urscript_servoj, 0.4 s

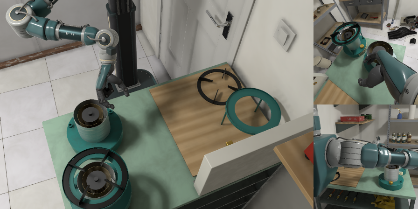R joints 66 63 -73 121 36 -83 158, 570 -231 221, 63 38 -68, 21 -92 -32, 54, tips 15 11 124, 24 81 126, 6 81 125, -10 40 66, -21 39 60. Torso joints 803. Base. Camera 1228 -383 1212, -50 23 -84, 38 92 3
servoj([1.1471, 1.0980, -1.2824, 2.1100, 0.6304, -1.4488, 2.7513])
rq_move(111)
set_thumb([0.015, 0.011, 0.124])
set_index([0.024, 0.081, 0.126])
set_middle([0.006, 0.081, 0.125])
set_ring([-0.010, 0.040, 0.066])
set_little([-0.021, 0.039, 0.060])
set_torso([0.803])
set_base([0.000, 0.000, 0.0000])

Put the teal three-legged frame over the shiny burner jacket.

servoj([1.0953, 0.8486, -1.1813, 2.0226, 0.6970, -1.4780, 2.9560])
rq_move(140)
set_thumb([0.015, 0.018, 0.124])
set_index([0.024, 0.074, 0.126])
set_middle([0.006, 0.075, 0.125])
set_ring([-0.010, 0.040, 0.067])
set_base([0.000, 0.000, -0.0003])
